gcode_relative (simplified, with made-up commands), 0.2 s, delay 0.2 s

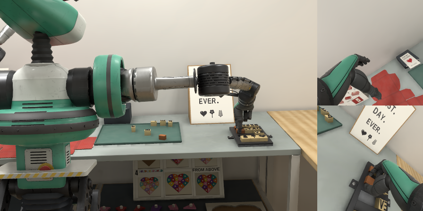R 432 -659 29, -1 2 -100, 100 -2 -1, 14, tips 15 27 124, 15 67 125, 7 45 63, -10 42 56, -22 42 51. L 587 51 401, 0 0 -100, -100 0 0, 96, tips 15 12 123, 21 -106 124, 4 -106 125, -13 -107 122, -28 -104 102. Base. Camera -1196 -367 551, 97 2 -25, 1 -100 -4

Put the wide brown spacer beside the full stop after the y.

T1 G91 G1 X-0.7 Y-0.2 Z4.2 A0.0 B0.0 C0.0 S16.9
T1 M100 (thumb) 0.0 -1.4 0.0
T1 M100 (middle) 0.0 -0.5 3.0
T1 M100 (ring) 0.5 0.5 1.3
T1 M100 (little) -0.4 -1.0 2.7
